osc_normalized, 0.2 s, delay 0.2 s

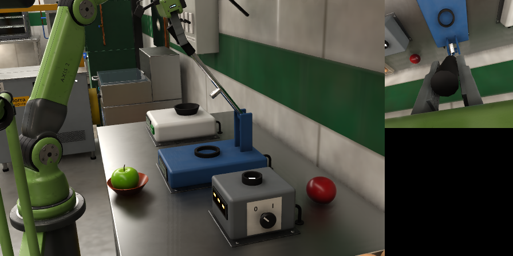R 400 230 401, 32 0 -95, 0 100 0, 26. Camera 114 -936 544, 24 92 -31, 96 -26 -4

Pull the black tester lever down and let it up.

[0.000, 0.000, 0.000, 0.000, 0.000, 0.000, -0.13]
